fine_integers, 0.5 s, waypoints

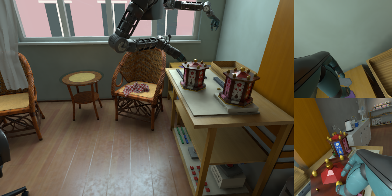R 273 -38 1000, 62 45 -65, 57 -82 -2, 13, tips 15 27 124, 16 67 125, 7 44 69, -10 41 64. L 500 596 1147, 0 0 -100, -87 -50 0, 14, tips 15 -26 124, 15 -68 126, 6 -44 74, -10 -40 66. Base. Camera 353 -1399 1375, -23 85 -47, 97 26 0
27275,-3798,100018,-25081,-7774,-11500,1333,1503,2694,12427,1557,6699,12524,662,4355,6930,-986,4068,6379,49955,59595,114719,-27195,15704,68,1436,1496,-2634,12435,1543,-6751,12564,626,-4389,7421,-991,-3993,6577,0,0,0

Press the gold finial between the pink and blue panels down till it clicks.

27648,-3167,100998,-25235,-14450,-4822,1398,1504,2634,12427,1544,6646,12516,664,4371,7412,-988,4025,6502,49978,59599,114739,-27191,15701,66,1385,1505,-2582,12435,1533,-6725,12558,606,-4356,7372,-991,-3993,6587,-7,0,-1
